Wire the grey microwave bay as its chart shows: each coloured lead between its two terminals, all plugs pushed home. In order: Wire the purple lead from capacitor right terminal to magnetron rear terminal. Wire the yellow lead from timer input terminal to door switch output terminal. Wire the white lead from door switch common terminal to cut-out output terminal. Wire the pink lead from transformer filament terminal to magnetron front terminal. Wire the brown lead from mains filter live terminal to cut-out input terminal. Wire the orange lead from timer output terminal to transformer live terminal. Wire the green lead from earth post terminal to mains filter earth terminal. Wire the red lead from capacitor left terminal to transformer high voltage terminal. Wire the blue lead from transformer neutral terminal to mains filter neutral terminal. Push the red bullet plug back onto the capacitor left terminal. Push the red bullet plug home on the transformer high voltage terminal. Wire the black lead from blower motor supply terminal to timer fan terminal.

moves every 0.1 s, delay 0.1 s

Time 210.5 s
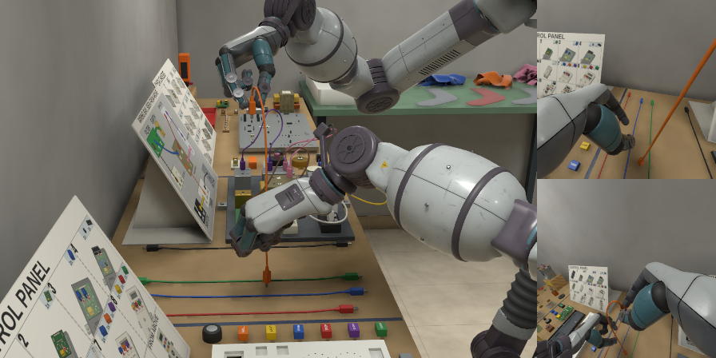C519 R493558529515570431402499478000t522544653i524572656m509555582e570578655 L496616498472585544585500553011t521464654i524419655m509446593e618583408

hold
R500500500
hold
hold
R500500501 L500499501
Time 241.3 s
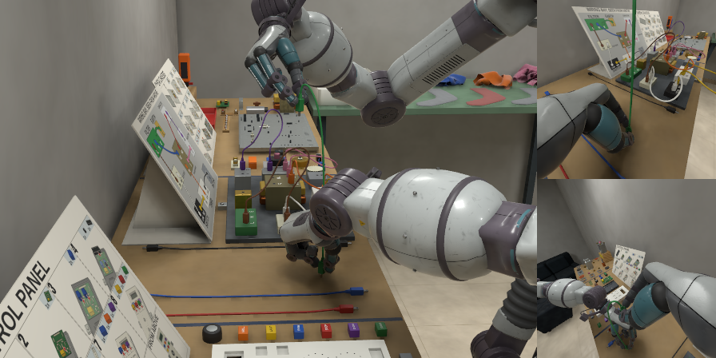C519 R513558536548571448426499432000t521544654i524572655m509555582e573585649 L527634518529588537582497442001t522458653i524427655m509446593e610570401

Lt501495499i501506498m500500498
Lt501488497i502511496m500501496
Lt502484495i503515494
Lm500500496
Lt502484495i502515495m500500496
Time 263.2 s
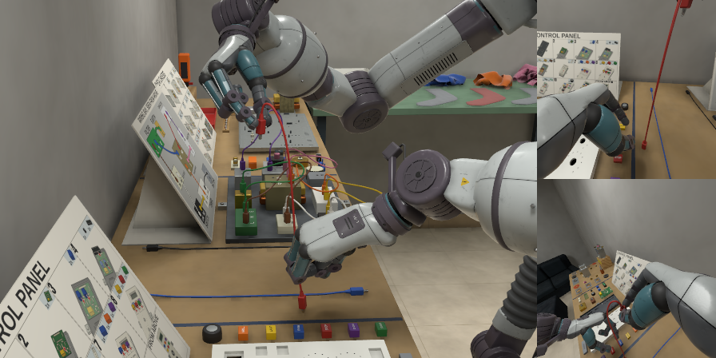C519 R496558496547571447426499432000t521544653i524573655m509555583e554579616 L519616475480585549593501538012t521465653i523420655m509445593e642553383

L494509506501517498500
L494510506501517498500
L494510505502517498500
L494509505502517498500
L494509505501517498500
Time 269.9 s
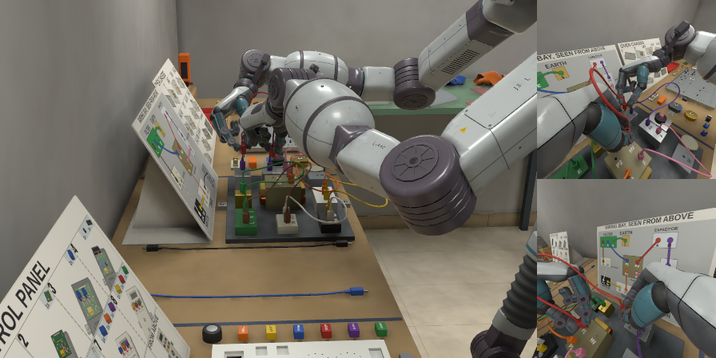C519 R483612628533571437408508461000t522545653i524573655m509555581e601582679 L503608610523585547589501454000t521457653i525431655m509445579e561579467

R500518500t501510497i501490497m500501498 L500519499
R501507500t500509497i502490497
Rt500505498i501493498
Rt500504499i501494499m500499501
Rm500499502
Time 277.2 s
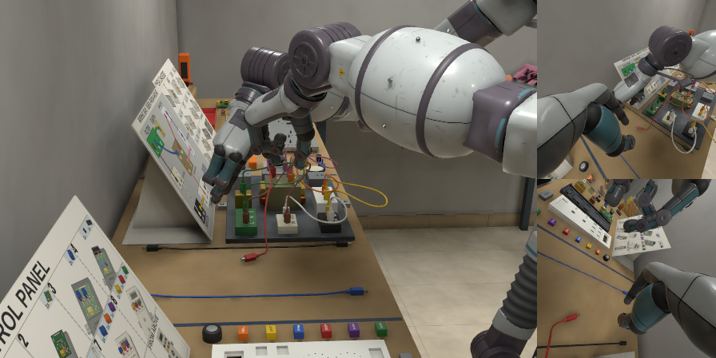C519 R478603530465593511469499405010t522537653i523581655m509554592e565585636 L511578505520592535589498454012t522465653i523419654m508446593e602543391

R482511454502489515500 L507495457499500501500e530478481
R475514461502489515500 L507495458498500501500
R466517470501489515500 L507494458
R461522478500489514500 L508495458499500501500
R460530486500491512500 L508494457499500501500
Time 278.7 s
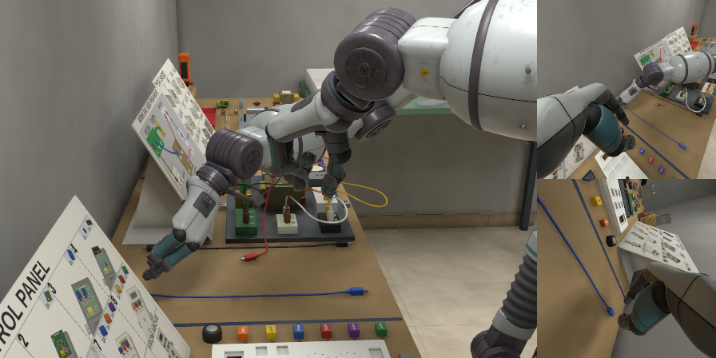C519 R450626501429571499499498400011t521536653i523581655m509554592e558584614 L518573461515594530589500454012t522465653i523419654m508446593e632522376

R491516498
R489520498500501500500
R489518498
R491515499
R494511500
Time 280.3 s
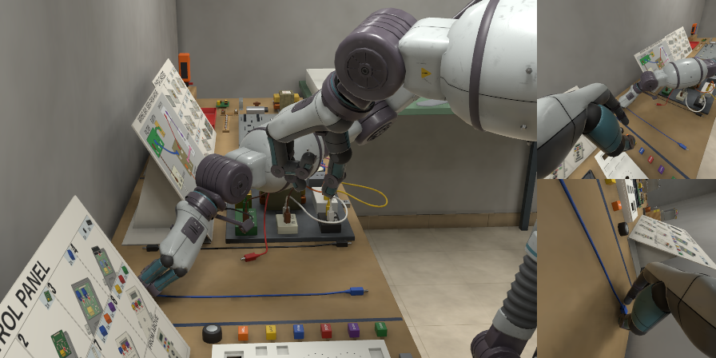C519 R444638500429570500499498400011t521536653i523580655m509554592e557584607 L518573461515594530589500454012t522465653i523419654m508446593e632522376

R501502500
R501503500
R500504500
hold
hold
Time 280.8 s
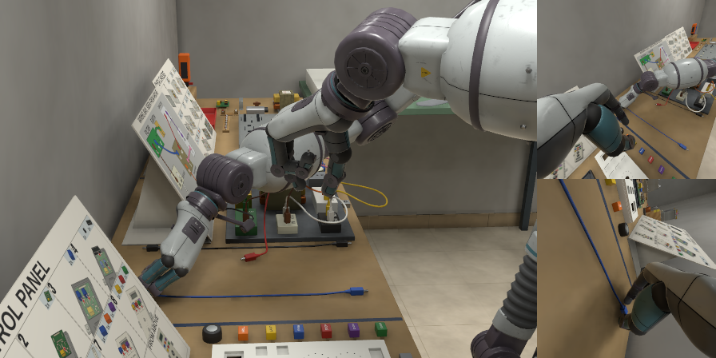C519 R444638500429570500499498400011t521536653i523580655m509554592e558584607 L518573461515594530589500454012t522465653i523419654m508446593e632522376

hold
Rt500503500i500497500
Rt500504500i500496500
Rt500504500i500495500
Rt500504500i501494500
R500504502t500504500i501494500
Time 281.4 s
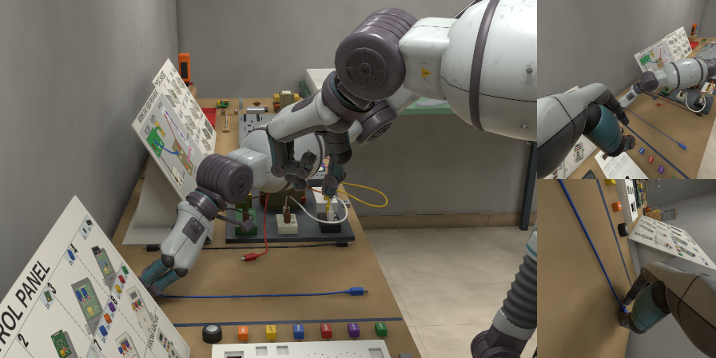C519 R444638499429570500499498400006t521540653i523578655m509554592e558584607 L518573461515594530589500454012t522465653i523419654m508446593e632522376

Ri501493499
Rt500504500i501491499
Rt500504500i501490499
hold
Rt500501500i501490499
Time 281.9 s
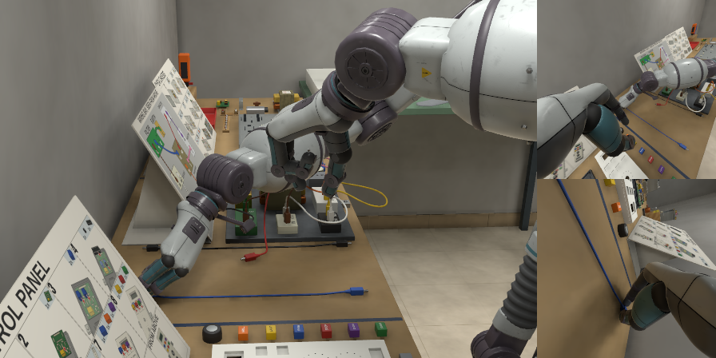C519 R444638499429570499499498400000t521545653i523575657m509554592e558584607 L518573461515594530589500454012t522465653i523419654m508446593e632522376

Rt500503499i501490497
Rt500507498i502487496m500500497
Rt501511496i503484494m500499496
hold
Rt502511497m500500496
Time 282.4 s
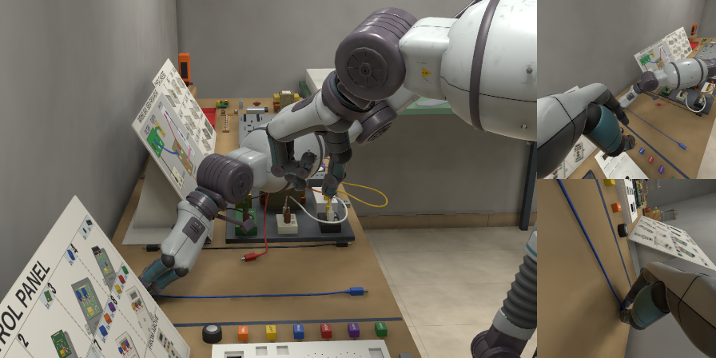C519 R444638499429570499499498400000t521546653i524573656m509554589e558584607 L518573461515594530589500454012t522465653i523419654m508446593e632522376

Rt502510497i503484495m500500496
Rm500500496
Rm500500496
hold
R499498502501501497500m500500496 L499502501
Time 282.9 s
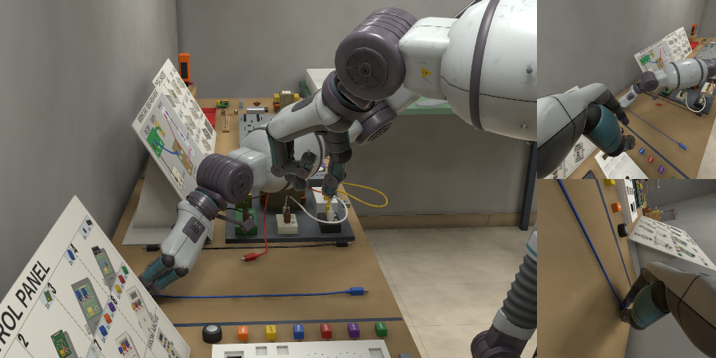C519 R444638499429570499499498400000t521546653i524573656m509554584e558584607 L518573461515594530589500454012t522465653i523419654m508446593e632522376

R498487502501503493500 L499504504
R497471501500506489500 L499506507
R499457500499507486500t501509498i501487496m500502498 L499508509
R504454501499508484500t502511497i502486496 L500511511
R506454502499509483500t502511497i502486496 L500511512
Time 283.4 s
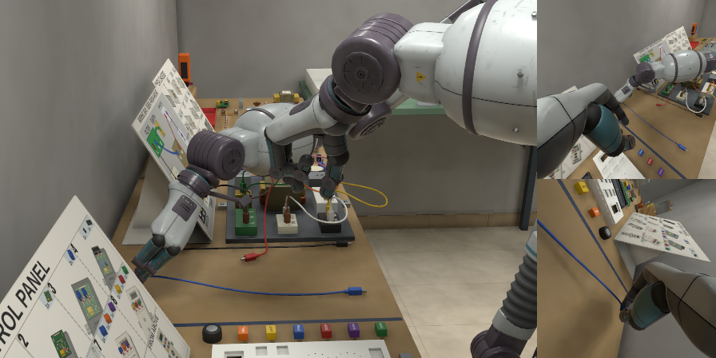C519 R444624500441581504490498401000t521544653i524571656m509555579e552578607 L518576464515594530589500454012t522465653i523419654m508446593e630525377

R509455503498509482500 L499511511
R512456504497508483500 L499510511
R515458505497508483500 L499511511
R519459505497508483500 L499510511
R521459506496509483500 L499510511
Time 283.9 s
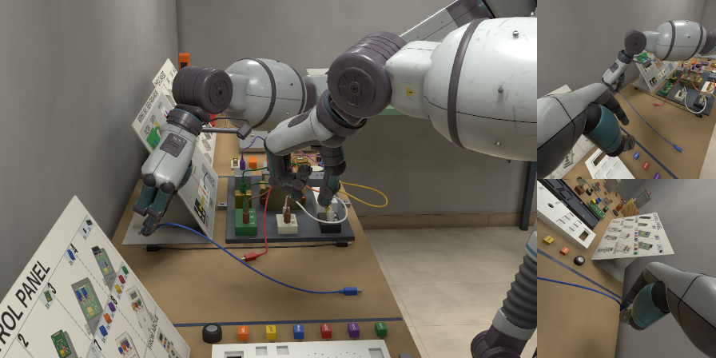C519 R452602503469595507475498403000t521544653i525571656m509556579e546570607 L517582470515594530589500454012t522465653i523419654m508446593e627529378

R523462506495509483500 L499510511
R525465507495509483500 L500511511
R526466507495508483500 L500510511e494503502
R528468508494508484500 L499510511
R530470508493508484500 L498509511
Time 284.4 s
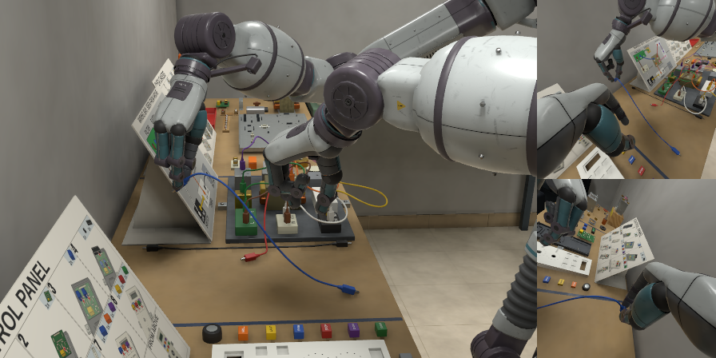C519 R465584505495600501461499408000t521544653i525571656m509556579e545567609 L517586475515594530589500454012t522465653i523419654m508446593e624531380

R531472508493509484500 L500510511
R532474508492509484500e505506511 L500510511
R533477508492508484500 L500510511
R533480508492508485500 L499511511
R533481507491508485500t503512497i501487496 L499510511
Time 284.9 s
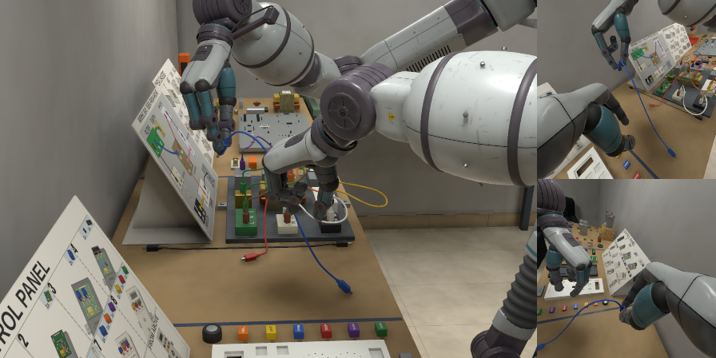C519 R482569509521597485447499415000t521544653i525571656m509556579e548571615 L517591481515594530589500454012t522465653i523419654m508446593e621535381

R533484507490508485500 L499510511
R533486507490508486500 L499510511
R533488507490508486500 L499511511
R530490506490508487500 L500511510
R526493504490506489500 L500511509
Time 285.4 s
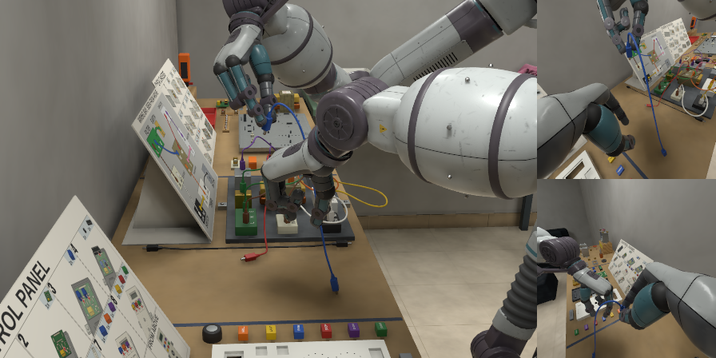C519 R502559512541583462433499426000t522544653i524571656m509556579e559584621 L516597487515594530589500454012t522465653i523419654m508446593e617541384

R521496503492505491500 L500512509
R516498502494504493500 L500513508
R511499501496503495500t503510497i502489496 L500513507
R507500500497501497500t503507498i501492498 L501513507
R504500502498501498500t502506498i501493498m500500501 L501514506
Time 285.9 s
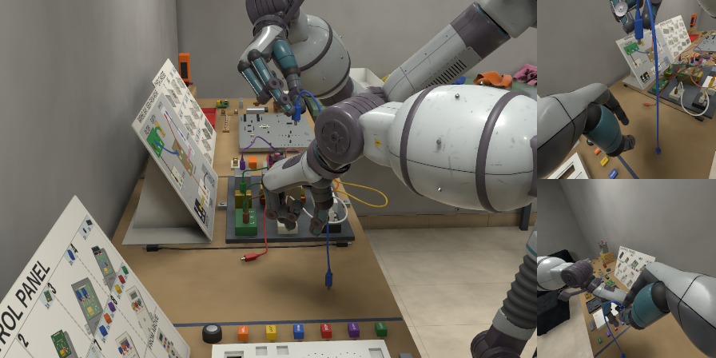C519 R512556513547572449427499432000t522544653i524571656m509556579e567591623 L516604492515594530589500454012t522465653i523419654m508446593e615545386

R502500505t501507498m500500502 L501514505
R502502511m500499503 L501514505
R504504518 L501514504
R504504520 L501513503
R503503518 L502510503
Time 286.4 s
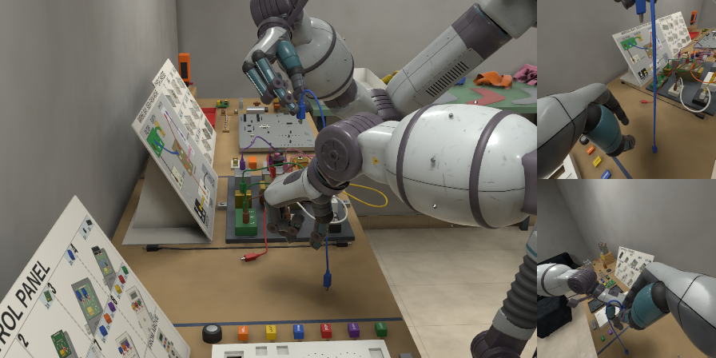C519 R513557517547571448426499432000t522544653i524572656m509555581e569592626 L517610494515594530589500454012t522465653i523419654m508446593e615548388

R502502511 L502507502
hold
L500501500
hold
hold
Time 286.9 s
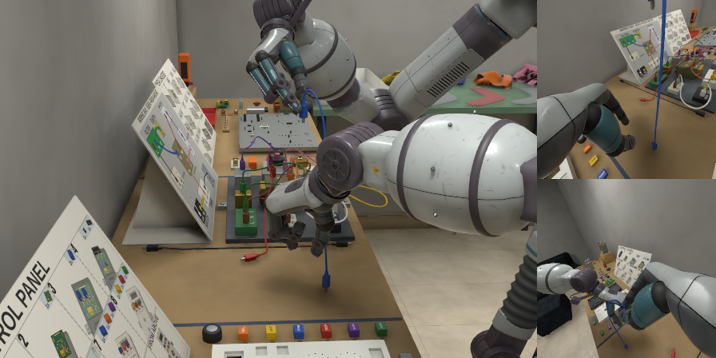C519 R514558522547571448426499432000t522544653i524572656m509555582e571593630 L517613495515594530589500454012t522465653i523419654m508446593e615550388

R500500501
hold
R500500501
hold
hold
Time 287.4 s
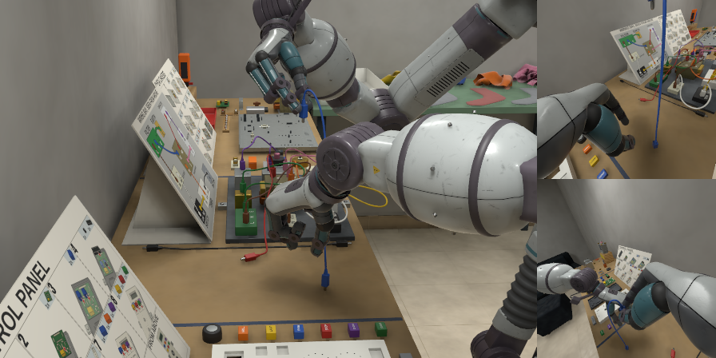C519 R514558522547571448426499432000t522544653i524572656m509555582e571593630 L517613495515594530589500454012t522465653i523419654m508446593e615550388

hold
L506508505502501498500
L511516509504502496500
L512521510505502496500
L511520509504502496500
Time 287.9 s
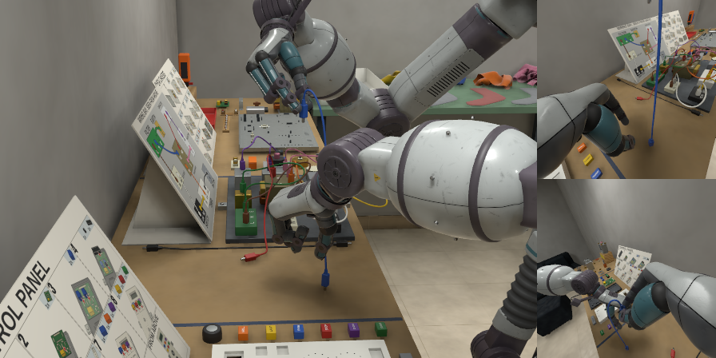C519 R514558522547571448426499432000t522544653i524572656m509555582e571593630 L520617497518593532588499453012t522465653i523419654m508446593e615551389

L512520510504502496500
L512519511504502497500e500507503
L511521510503501498500e500507504
L508521509502500498500
L506517508501500499500
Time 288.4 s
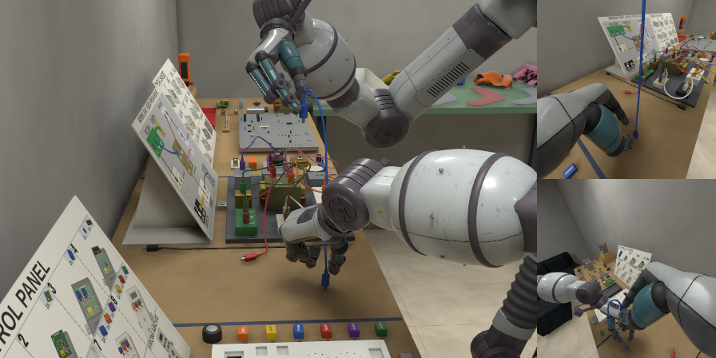C519 R514558522547571448426499432000t522544653i524572656m509555582e571593630 L527628503525589538586497450012t522465653i523419654m508446593e615557391

L505514506
L503509504
L501505502
L500503501
hold
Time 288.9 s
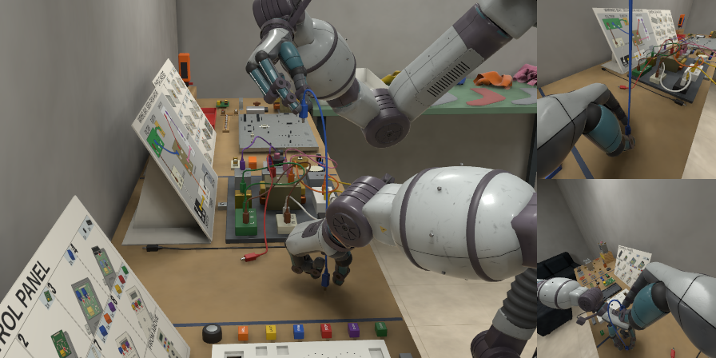C519 R514558522547571448426499432000t522544653i524572656m509555582e572593630 L528634506526588539586497450012t522465653i523419654m508446593e616559393

L500500500
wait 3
Lt500498500i500502500
Lt500496500i500503500
hold
Lt500497500i501503500
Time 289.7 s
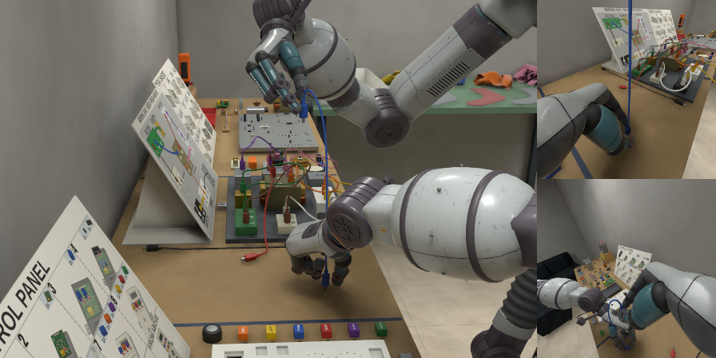C519 R514558522547571448426499432000t522544653i524572656m509555582e572593630 L528634506526588539586497450008t522462653i523421655m508446593e616559393

Lt500497500i501503500
Li500503500
Lt500497500i500503500
Lt500497500i500503500
Lt499497500i500504500
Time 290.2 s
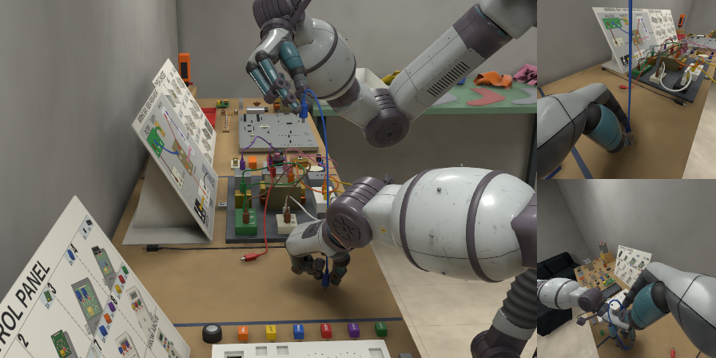C519 R514558522547571448426499432000t522544653i524572656m509555582e572593630 L528634506526588539586497450002t522458653i524425655m508446593e616559393

Lt499497500
Lt500501500i500499500
Lt501495498i501505498m500500498
Lt502489496i502511496m501501496
Lt502485495i503515495
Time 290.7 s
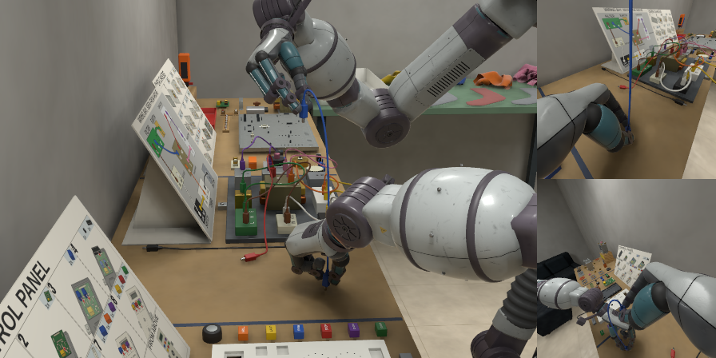C519 R514558522547571448426499432000t522544653i524572656m509555582e572593630 L528634506526588539586497450000t522455652i524427654m508446591e616559393

Li502514495m500500496
Lm500500496
Lm500500496
Rt499507498m500500501 Lm500500496
Lm500500496
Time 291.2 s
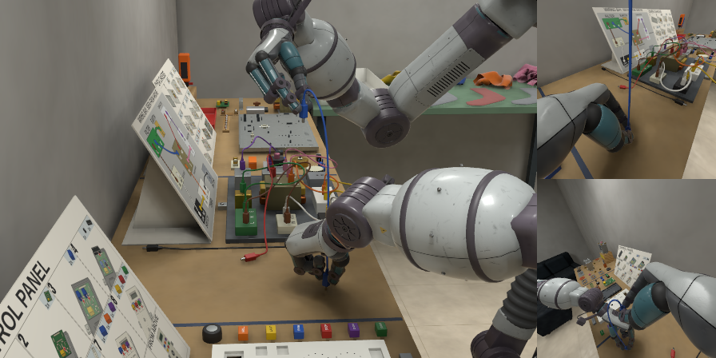C519 R514558522547571448426499432000t522544653i524572656m509555582e572593630 L528634506526588539586497450000t522455652i524428654m509446585e616559393

R500501502 L500493501
R500503506 L499480502m500500496
R499507514500501500500 L495466507
R497513523500503500500e514507514 L492457515501500500500
R496514526500503500500e516508515 L488453520m500498498
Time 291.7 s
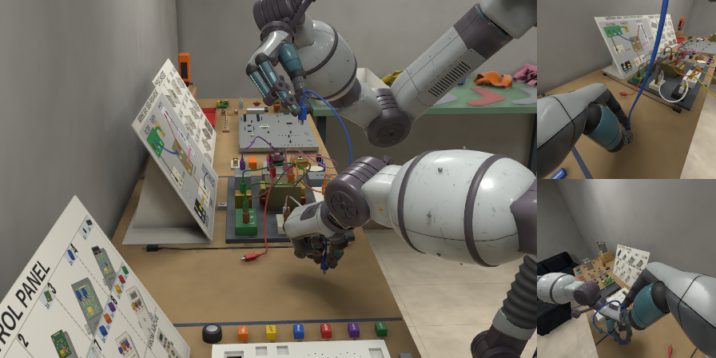C519 R514561528546571447425499434000t521544653i524572656m509555583e575594634 L526621509525588539586498450000t522455652i524428654m509446580e613557392

R496512521500503500500 L487452522501499500500
R496509519500503500500t502507498 L486451523502499501500
R497514522500503500500 L486454522e476495508
R496517530500503500500 L485457526502500500500e472496512
R495518538500504500500 L482459530
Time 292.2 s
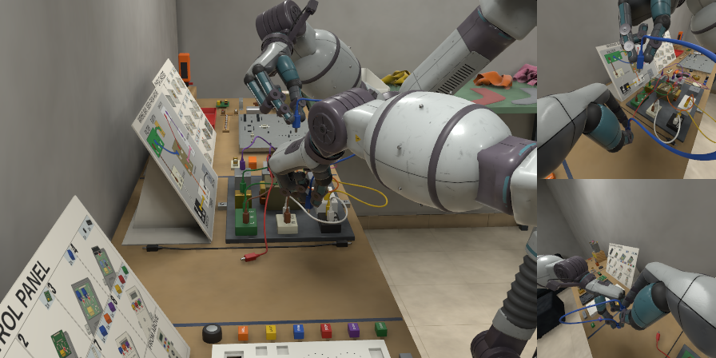C519 R512569540543571444421499438000t521544653i524572656m509555583e584597643 L519597521524588542587499451000t522455652i524428654m509444578e601554396

R494519544500505500500 L479465535502499500500
R493522548500505500500 L478475538
R493522549500506500500 L477486539502499500500
R493520549500506500500e528502523 L476494539
R493523548501506500500e527502520 L476506539501499501500
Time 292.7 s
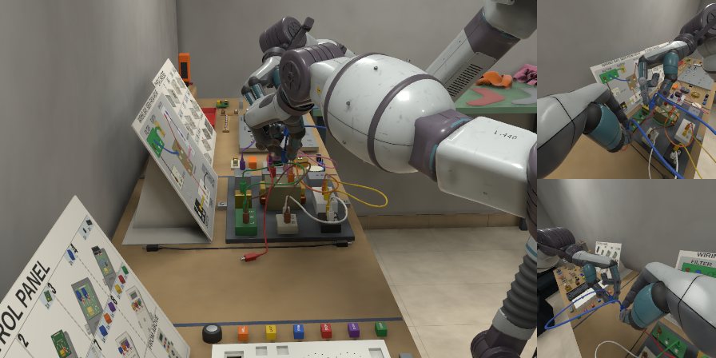C519 R508578563538571440416499446000t521544653i524572656m509555583e595598654 L508585539524586544588500452000t522455652i524428654m509444578e586557408

R493524548500505500500 L477514539501499501500
R494525547500505500500 L478523538502499501500
R494527544500506500500 L479530536
R495527540501506500500t502509498i501491498m500500499 L481536533501499502500e488518531
R496526535501505501500t502507498i501493498 L482541530501499502500e491519529
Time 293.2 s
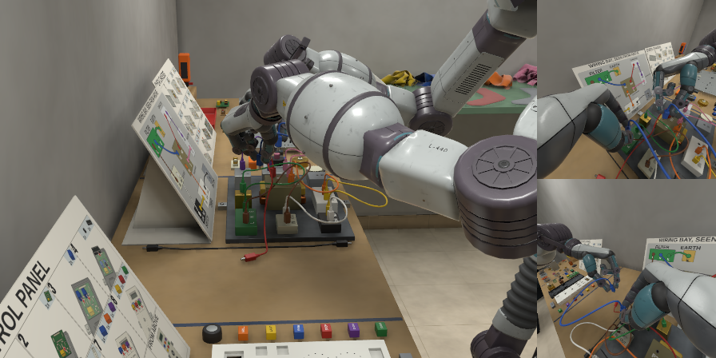C519 R504593590531571436410499456000t521544653i524572656m509555583e612598666 L495597561523585546588502452000t522455652i524428654m509444578e572568430

R495528532501504501500 L484544526502499501500e495521528
R496535529500504500500 L487549523e499522527
R496536523500503500500i501492498m500500501 L490545516e502519521
R499535513t500507498i502489496m500501500 L495540508500499502500e506516513
R500526504t500508498i502488496m500501499 L499529502e507511506
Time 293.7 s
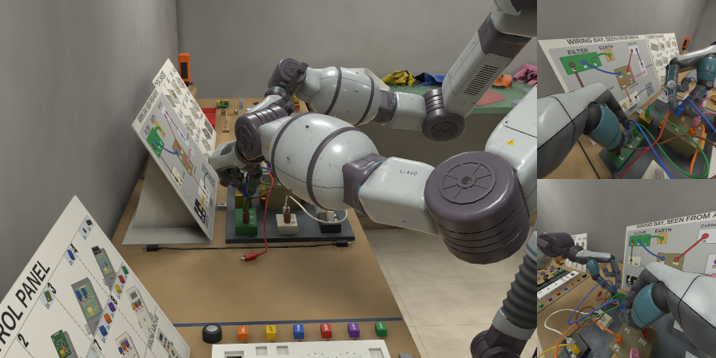C519 R502611603527571435408498461000t521545653i524572656m509555582e620600667 L489620572523585548588503453000t522455652i524428654m509444578e571577442

R500512500t501509498i502487496m500501497 L500513499
Rt501511497i502486496
Rt501508498i501490497
Rt501506499i501492498m500500501 L500502500
R500500500500501500500m500499502
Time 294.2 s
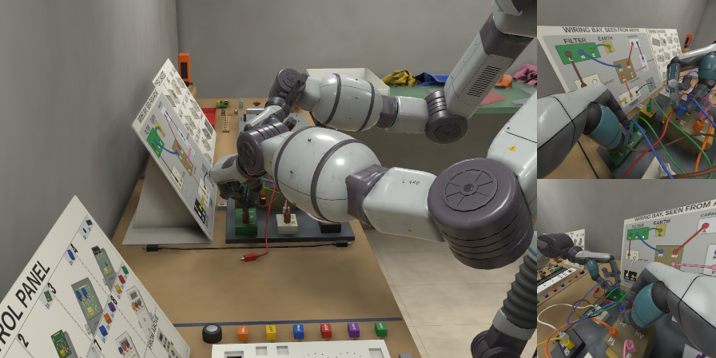C519 R502614603527571435408498461000t520544653i524571656m509556579e621601666 L489623572521585548589504454000t522455652i524428654m509444578e572578443

hold
Rt501508498i501491497m500499502 L499501499
hold
hold
hold
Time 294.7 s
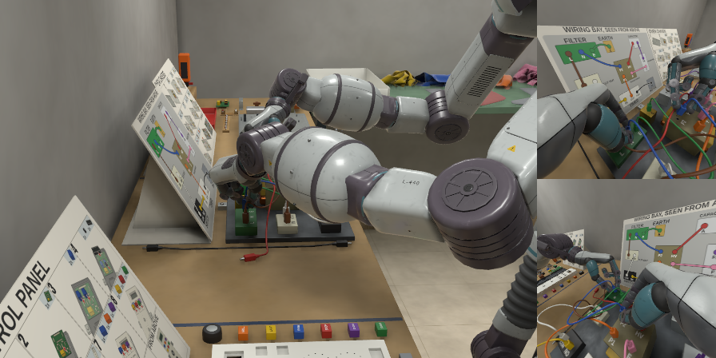C519 R502614603526571435408498462000t520543654i524570656m509555582e621601666 L489623571521585548589504454000t522455652i524428654m509444578e572578443

R499500500502500497500t502510497i502489497m500501499 L499502500501500495500
R499501500505500494500i502488497m500501498 L498503499502500492500
R498501499506500492500t502510497m500501497 L498502499501500494500
R499502499505500492500 L499502499
R499502499 L500502500
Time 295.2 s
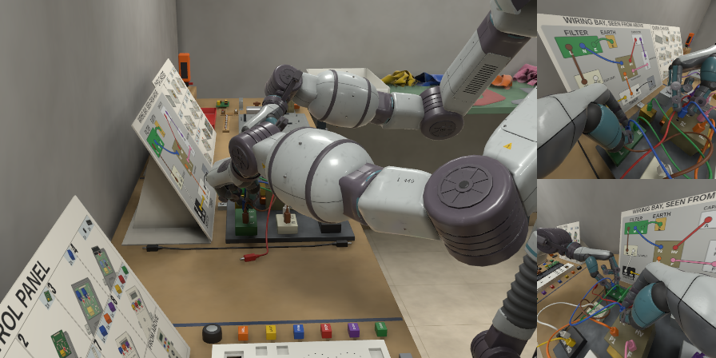C519 R502614603533572440408511462000t520543654i524570656m509556580e616598668 L489624571528582549589498454000t522455652i524428654m509444578e571578444

R500502500 L500503500
R501502500 L500504500
R500503500 L499504500
R499504500 L499505500
R499504500 L500505500
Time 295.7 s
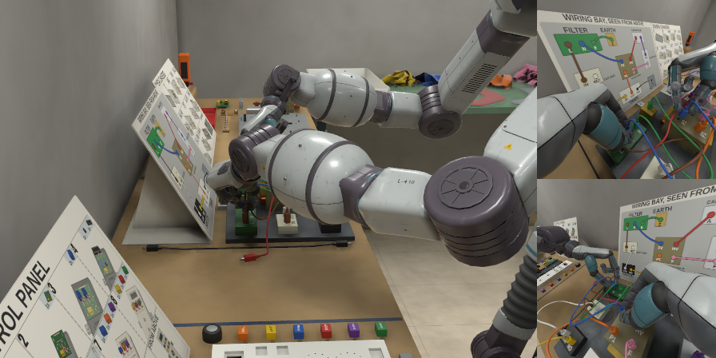C519 R502616603534573440408512462000t520543654i524570656m509556579e616598668 L489626571528582549589498454000t522455652i524428654m509444578e571578444

R500504500 L500505500
R501505499 L500505501
R500505499 L500506501
R500506500t502512497i502487496m500500499 L499507500
R500507500t502514496i502485495 L499508500
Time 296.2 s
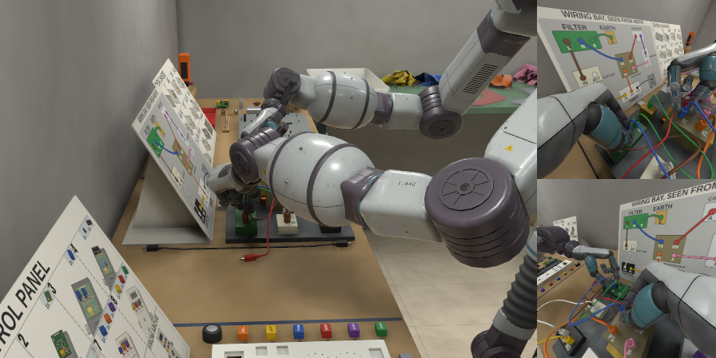C519 R502617603534573440408511462000t521543654i525570656m509556579e616598668 L489627571528582549589498454000t523455652i524428654m509444578e571579445

R500507499t502516495i502484494 L500509500
R500508499t502518495i503482494 L500509500
R500508499501499499500t502519494i503481493 L499509500
R500504499t503520494 L499507500
R500501499i503480493 L499503500
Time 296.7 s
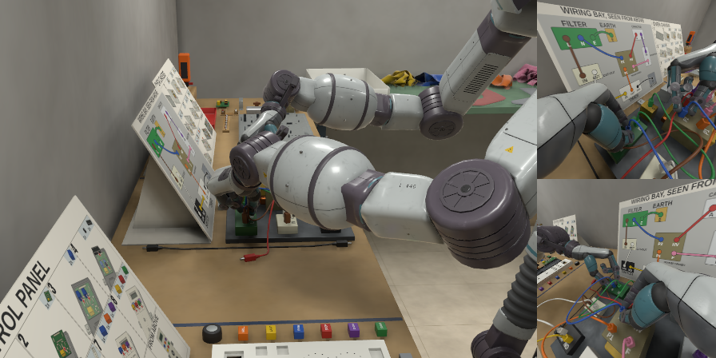C519 R502618603534573441408512462000t520543654i524569656m509556578e616598667 L489628571528582550589498454000t523455652i524429654m509444578e572580445

R500501499
hold
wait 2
R500501499500500500500t503518494i503482493m500500501 Lt500488496i502511496m500500501
Rt502508497i501495497m500499506 Lt499496499i501503499m500502504
Rt501496499i499507499m500498510 Lt498506501i499494501m500502508
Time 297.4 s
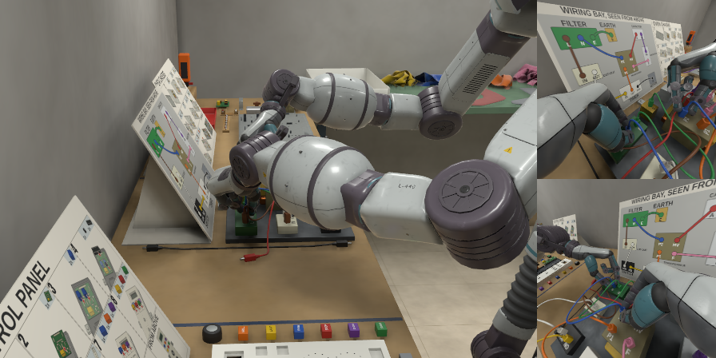C519 R502618603534573441408512462000t520543654i524570656m509555580e616599667 L489628571528582549589498454000t523456652i525428654m509445580e572580445

Rt501492500i498513500m500500507 L500502500t498509501i498491501m500501512
R499501500t502491500i499511499m499501508 Lt498509501i498491501m500500510
Rt501494500i499509499m500500503 Lt498507500i499495500
Rt500499500m500500503 Lt498505500i500499500
Rm500500502 L500501500i500501500
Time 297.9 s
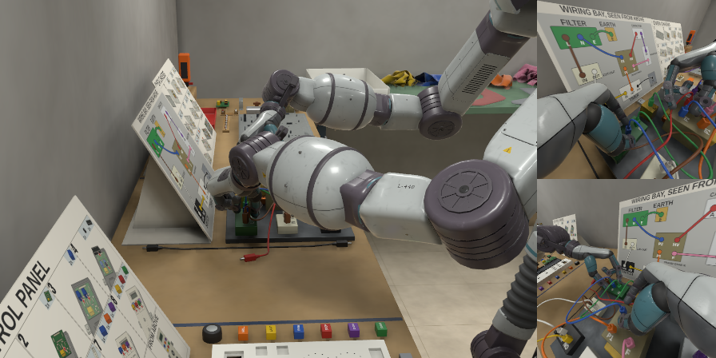C519 R502618603534573441408512462013t522535653i523582654m509555591e616599667 L489629571528583549589498454012t522465653i523419655m509446592e571580445

hold
Ri500498501 Lt499500500
Ri500497501 Lt500499500
Lt500498500
Ri500498500 Lt500498500
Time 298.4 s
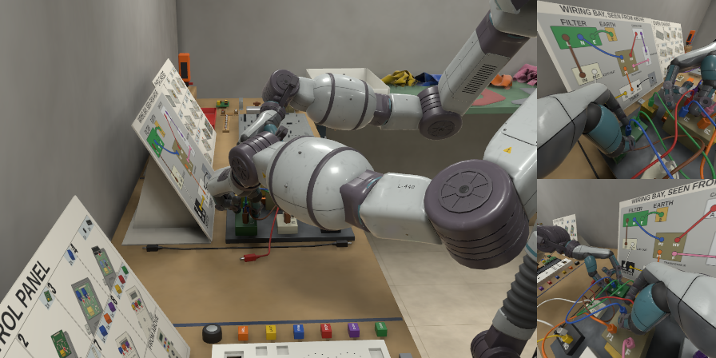C519 R502618603534573441408512462012t521536653i523581655m509555592e616599667 L489629571528582549589498454013t521467653i523420655m509446592e572580445

Lt500498500
Lt500498500
R500501499 L501501500t500498500
Lt500498500
R500501499 Lt500498500
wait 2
R496490508 L498495497
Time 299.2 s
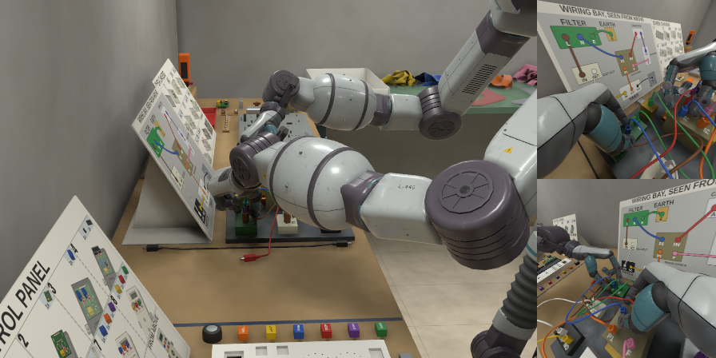C519 R502619602534573441408512462012t521536653i523581655m509555592e616599667 L489629571528582549589498454010t521464653i523420655m509446592e572580445

R491479516 L496489493
R486467524 L493481490
R483462528 L493479488t500499499
R482457528501498500500 L493477487
R485457522503496502500e474480510 L493478487e495487489
